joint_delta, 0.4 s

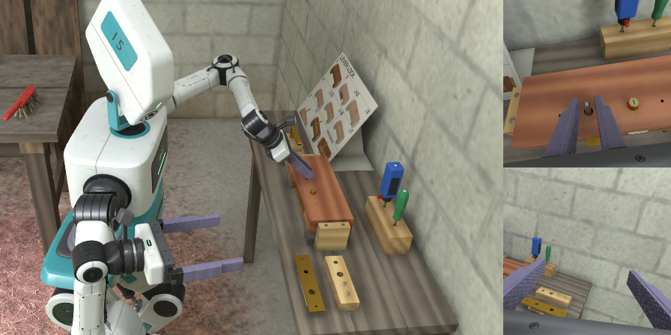R joints 8 48 71 132 -78 88 -4, 352 -388 1181, 91 41 -7, 41 -91 6, 128. L joints 105 45 -100 119 -126 83 88, 564 205 945, 69 14 -71, 20 -98 0, 24. Torso joints 266. Base. Camera 399 -1190 1944, -1 81 -58, 100 6 7

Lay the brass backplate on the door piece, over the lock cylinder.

L519494521493532504469536 B500500500
